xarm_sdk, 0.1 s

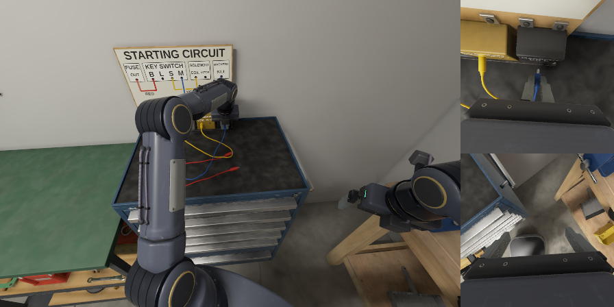R 376 -176 148, 34 0 -94, 0 -100 0, 110. L 652 349 52, 29 17 -94, 51 -86 0, 10. Base. Head 25 45. Camera 46 35 560, 64 30 -71, 43 -90 0
right.set_servo_cartesian([375.7, -175.9, 147.9, 179.8, -20.0, 0.3])
right.set_gripper_position(850)
left.set_servo_cartesian([652.1, 349.4, 51.7, -179.9, -19.9, 30.4])
left.set_gripper_position(81)
base.move(0.0, 0.0, 0.0)
head.move(25.3, 45.0)

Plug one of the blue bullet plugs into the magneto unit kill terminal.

right.set_servo_cartesian([375.7, -176.0, 147.9, 179.8, -19.9, 0.3])
left.set_servo_cartesian([661.5, 355.8, 51.7, -179.9, -19.9, 30.3])
left.set_gripper_position(3)
base.move(0.1, 0.0, 0.0)
